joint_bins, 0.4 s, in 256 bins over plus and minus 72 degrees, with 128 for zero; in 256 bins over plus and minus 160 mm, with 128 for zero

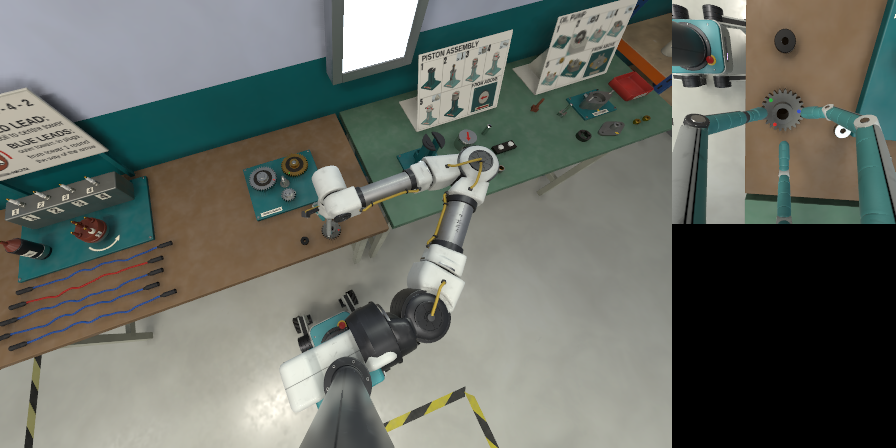R joints 106 55 -97 140 94 -86 114, 428 -158 74, 1 0 -100, 87 -49 1, 52, tips 0 -32 199, 28 16 199, -28 16 199. Torso joints 280. Base. Camera 111 -32 958, 33 -15 -93, -43 -90 0

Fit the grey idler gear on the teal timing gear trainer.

127 128 128 128 128 128 130 76 128 128 128 128 128 128 128 128 128 128 128 128 128
